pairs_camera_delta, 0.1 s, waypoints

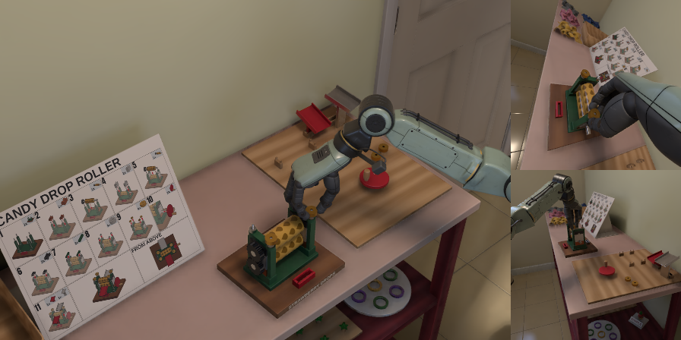R 126 86 1712, 0 76 65, -99 8 -10, 16, tips 17 39 148, 31 74 149, 7 75 150, -14 52 67. Base. Camera 1358, 0 -75 -66

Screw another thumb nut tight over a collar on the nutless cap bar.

position x=+0 y=-1 z=+1 rotation rx=+0.5 ry=+4.1 rz=+3.4 grip=-14 thumb thumb_x=+8 thumb_y=+28 thumb_z=-11 index index_x=-3 index_y=-14 index_z=-5 middle middle_x=+0 middle_y=-16 middle_z=-7 ring ring_x=+0 ring_y=-1 ring_z=+0 | base forward=+1 left=+0 turn_left=+0.0
